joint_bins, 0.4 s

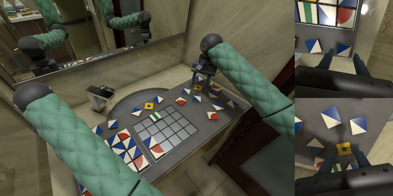R joints 5 -1 7 102 -2 -107 51, 647 -295 57, -1 0 -100, 85 52 0, 54. L joints 13 -5 18 95 -9 -105 -24, 696 356 57, 0 0 -100, 10 100 0, 54. Torso joints 945. Camera 316 235 510, 61 -37 -70, -54 -84 -3

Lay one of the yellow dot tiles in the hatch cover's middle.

128 128 128 128 128 129 129 125 128 128 128 128 128 128 128 124 128
